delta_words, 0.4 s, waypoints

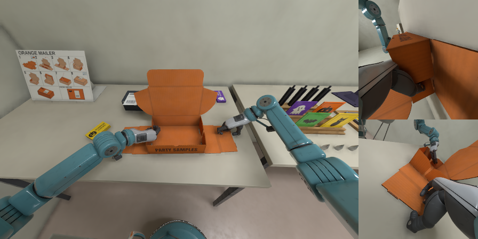R 245 504 364, -7 100 0, -100 -7 1, 30, tips 16 16 107, 16 79 108, 6 44 74. L -129 462 369, 6 50 86, -100 0 7, 0, tips 15 -39 124, 20 -51 126, 5 -51 125. Base. Head 5 47. Camera 502, 0 73 68, 100 0 0

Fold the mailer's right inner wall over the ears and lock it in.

R left 14 down 4 near 4 tipaway 0 open 1t500500500i500500500m500500500 L left 2 down 10 away 1 tipaway 2t502480492i499515493m500505497 B500500500
